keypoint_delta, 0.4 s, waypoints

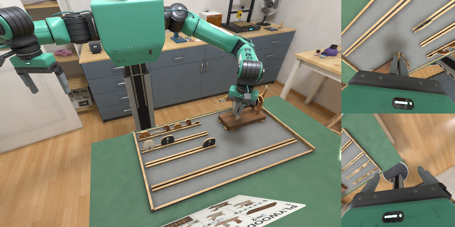R -426 297 503, 0 100 1, -100 0 7, 110. L 292 502 600, 0 100 0, -90 0 44, 5. Base. Camera 687, -2 64 77, 100 3 0

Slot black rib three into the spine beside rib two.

R501500500 L585461566503499487499500511 B500500500
